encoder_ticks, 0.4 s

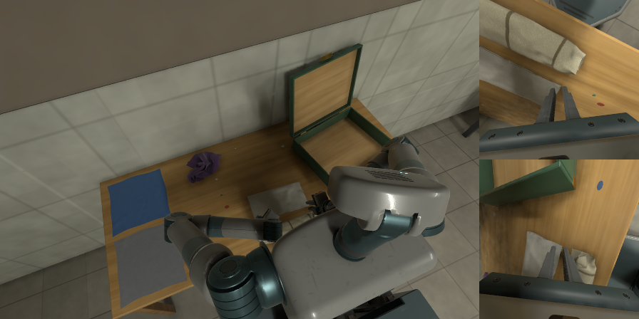R joints 49 45 -120 141 -1 -93 19, 331 -207 34, 47 0 -88, -88 -3 -47, 18. L joints 47 21 -110 132 12 -106 144, 353 54 38, 47 0 -88, -46 85 -25, 18. Torso joints 842. Base. Camera 5 231 1168, 51 -17 -84, -37 -93 -4
2610,2556,680,3656,2036,988,2264,18,2585,2288,795,3552,2179,846,3686,18,842,0,0,2048

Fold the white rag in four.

2754,2598,756,3664,2423,1106,2179,30,2650,2330,939,3564,2508,914,3626,30,842,0,0,2048
